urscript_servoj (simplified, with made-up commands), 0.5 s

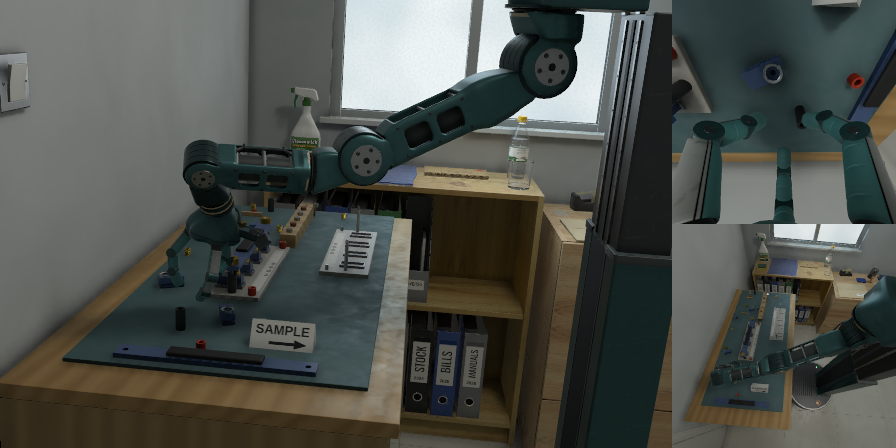R joints -18 56 38 -31 -107 -45, 650 115 934, 27 3 -96, 45 88 15, 49, tips 0 -33 152, 29 17 153, -29 16 152. Torso joints 713. Base. Camera 269 1308 1409, 11 -96 -27, -99 -12 5
servoj([-0.3056, 0.9763, 0.6582, -0.5410, -1.8719, -0.7927])
rq_move(170)
set_thumb([0.000, -0.033, 0.152])
set_index([0.029, 0.017, 0.153])
set_middle([-0.029, 0.016, 0.152])
set_torso([0.713])
set_base([0.000, 0.000, 0.0000])

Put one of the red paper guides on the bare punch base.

servoj([-0.2628, 1.0723, 0.5074, -0.1178, -1.8206, -0.1194])
set_index([0.029, 0.016, 0.153])
set_base([0.000, 0.000, 0.0002])
